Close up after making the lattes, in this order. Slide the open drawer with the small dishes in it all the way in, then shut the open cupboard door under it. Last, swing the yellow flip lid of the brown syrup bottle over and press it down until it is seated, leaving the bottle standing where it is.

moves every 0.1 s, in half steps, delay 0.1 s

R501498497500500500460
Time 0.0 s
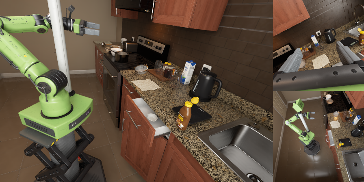C528 R447521466597507524522523405094e347525404

R485500503499500503460
R459502514499500506460
R431506523498498511460
R408508529498498516460
R397510527498498518460
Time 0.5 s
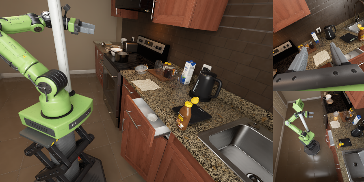C528 R436522470596513525521523405055e345527403

R396510522496496519460
R397508512497496521464
R393508503497494524500
R394508490496494527500
R397508476497494528500
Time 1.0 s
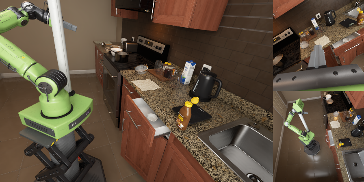C528 R407525474591532528521525405000e342530400

R400506459497494531500
R406504443497492531500
R422504428496490529500
R439506413495490528500
R458506403495490525500
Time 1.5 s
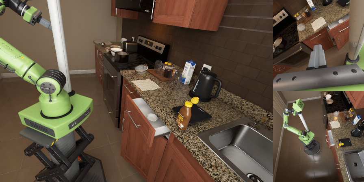C528 R381527461577555533521527406000e345526388

R477506395495490521500
R493506391495490518500
R508508391496490515500e533510410
R522510393495492513500e532518413
R531512397493494512500
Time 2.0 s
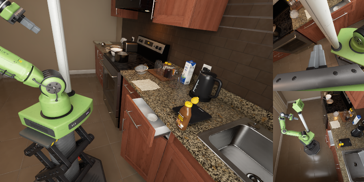C528 R377529433563568538526528408000e354525363

R545514402495494511500
R556516408495496511500
R570520418496498512500
R580526433496500512500
R591530453496502512500
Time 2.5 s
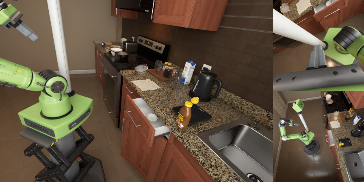C528 R391534409553576539528528408000e362533342

R598534470493504514500
R600536487492506517500e489486520
R600536505494508519500
R601538516491508518500
R599540525491508518500
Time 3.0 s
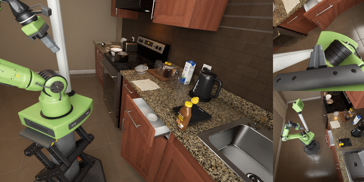C528 R416543405541585533520526406000e363533342

R596540531490508517500
R595542532489508512500
R592548532487510509500
R590552533487510506500e564432563
R589554534488508503500e571438568
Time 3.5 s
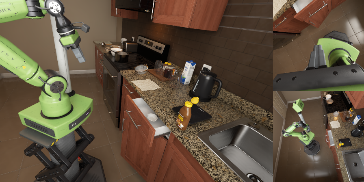C528 R441555413531593520510518402000e375513356

R586558534487508499500e571444575
R583562533487508499500e572452581
R580564533487508499500
R576570530488506496500
R572574528489504495500
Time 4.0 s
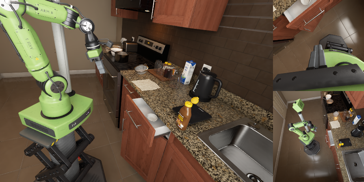C528 R463572422530595507503506400000e395499376

R567578527493504497500
R565582524493504497500
R561586522
R557590519498500497500
R550592517499500496500
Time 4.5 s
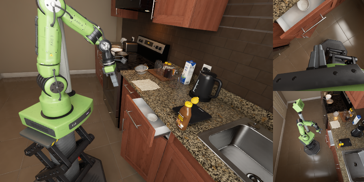C528 R481594430531595500501499400000e416497400

R546594515500500493500
R541598511502498492500
R539600507502498492500
R533600502502498489500
R528602498501496487500e572570567
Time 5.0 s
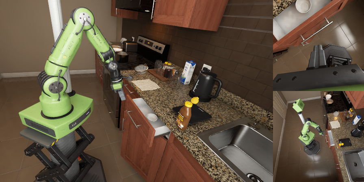C528 R493620434536593500502499400000e438507420

R520604494501496487500e569580566
R515604490503496486500e569590562
R507590486503496486500
R502572484501496487500
R497544488
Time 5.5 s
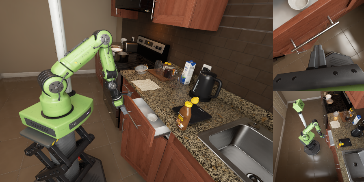C528 R498646432547588502505500400000e456528435

R497518495
hold
hold
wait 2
R496496498
hold
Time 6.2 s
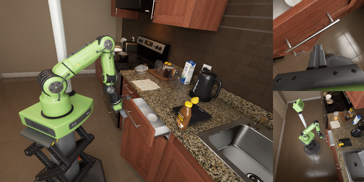C528 R498650431548588503506500400000e460535438

R496496498
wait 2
R500500500
R509520503
R520542508
R530554511
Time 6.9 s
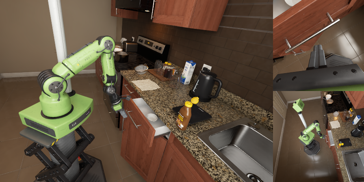C528 R498652431548587503506500400000e460537439

R537550516
R544530518501498497500
R550510524501496494500
R565498531502494492500
R575496536502494489500
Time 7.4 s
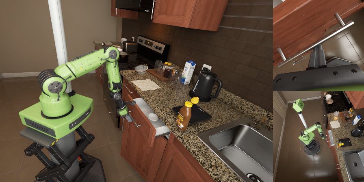C528 R509662436549587503507500400000e466548441

R581496537504492488500
R577494535502492489500
R572494531502492489500
R564492529502494489500
R549492522502496492500
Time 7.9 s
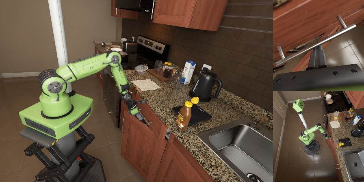C528 R529663445556582508514500401000e470555440

R533492516
R522492511
R517496508
R509498503
hold
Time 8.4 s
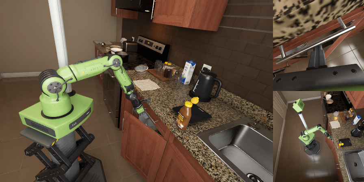C528 R538663449558581509515500401000e471559439

hold
R482500502502498496500
R453504498502496496500
R415510492499492498500
R400514491501492497500
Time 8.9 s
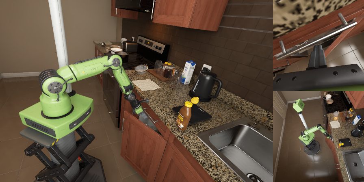C528 R534663449559580510517500401000e470558441

R402532492502492499500
R418556493500492500500
R452578497499494498500
R483586504501494497500
R510566518501496497500
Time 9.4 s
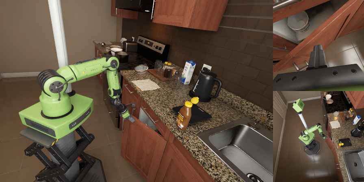C528 R513675448560579515524500403000e466566448

R527536530501498494500
R538512542505496489500
R544500547506494484500
R557498555508494476500
R563498557509492470500
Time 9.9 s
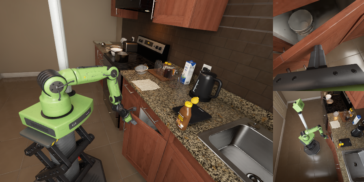C528 R521686457565573519528500404000e465580450

R562498552510492472500
R558496543509492477500
R544496528506494484500
R528496517505496489500
R522496511503498493500
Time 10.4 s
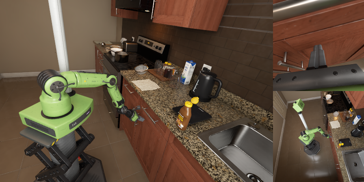C528 R536686469577557528534500406000e463594449

R521496510501498494500
R512496507
R512496507
hold
hold
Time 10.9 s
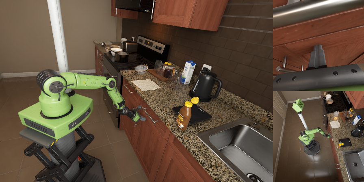C528 R539686471579553530536500407000e463598448

R497480488500504507500
R483462468496508515500e516426506
R466448446491512523500
R456434436492516527500
R457424430492518527500
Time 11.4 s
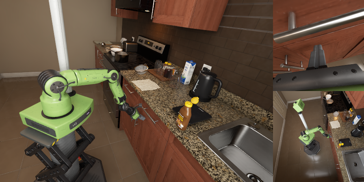C528 R535678464574564523529500404000e466584449

R464422430494520526540
R474418433495520525540
R482414437496520522540
R491410441495518518540
R499406445496518515540
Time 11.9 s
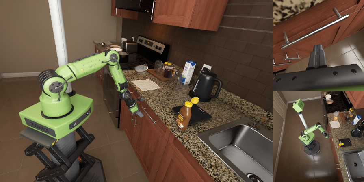C528 R528657447561579508512501401006e466554444

R507406447497520514540
R514404449498520511540
R521404452497520507540
R525404454498522504538
R526408453498524501500
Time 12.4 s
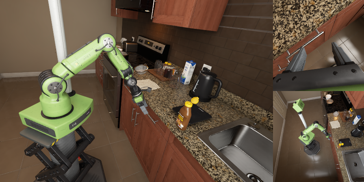C528 R532632434554584496495499400078e462532433

R532408454501524497500
R539410454498524494500
R545412455497526492500
R550414456497528488500
R554416456495528482500
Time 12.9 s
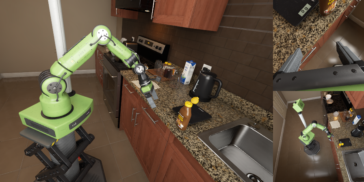C528 R543609422555582482471498404094e458523426

R559418455493528478500
R562420456491524477500
R566424455489520476500
R569426453488518475500
R571428454486518473500
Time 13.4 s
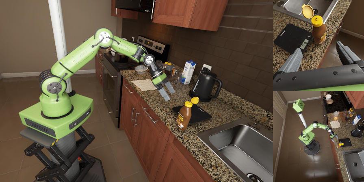C528 R560588410564568463450499413094e461527427

R570430457485516474500
R558442465487510477500
R543458471489506481500
R522474483494504487500
hold
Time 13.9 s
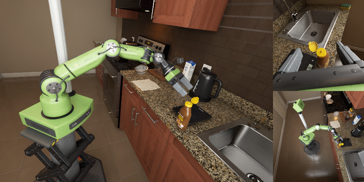C528 R576574400570550449441500419094e470539427

hold
hold
R497498499
hold
R505506494
R519522485
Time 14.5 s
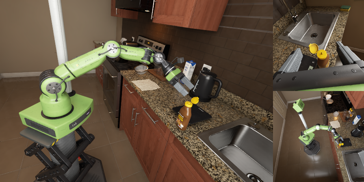C528 R576574400571549449441501419094e471540428

R530538477
R538544474
R532538473
R518524473
R503504479
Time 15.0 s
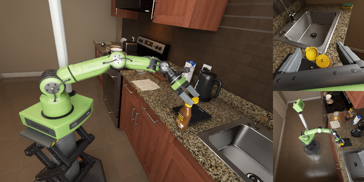C528 R585584394570549448441501420094e478552422

R492482484
R483470490
R477468491
R473474492
R469482490
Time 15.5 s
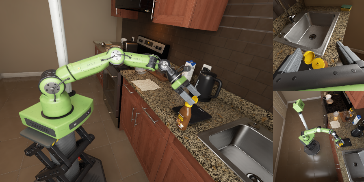C528 R582579391571549449441501419094e477547421

R465492488
R462502487
R467508486
R472510483
R478512481
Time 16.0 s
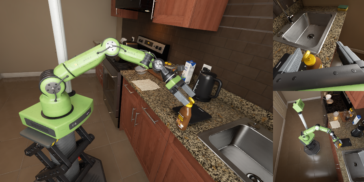C528 R574580388571549449441501419094e470536423

R482514484e499490491
R488516489
R493514493
R495514496
R496512498
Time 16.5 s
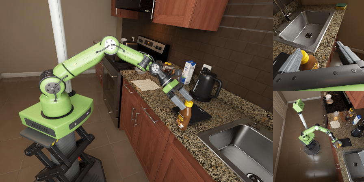C528 R571584385571549449441501419094e469534422

R497510499
hold
hold
hold
R494484499499500506500
R487460499500498507500
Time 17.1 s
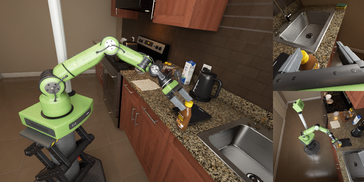C528 R572585385571548449441502420094e470535422

R466448499505490511500
R436456502510484518500
R418464505513478523500
R415472507512478525500
R430480507510482522500
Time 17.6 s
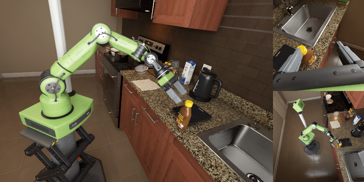C528 R560575386570559460450500414094e458519417

R448486506508486516500
R472492502506492508500
R489494498
R496498498501500502500
R497498499
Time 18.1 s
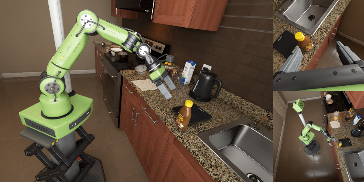C528 R549572387566569471459500409094e449510411

hold
hold
hold
hold
hold
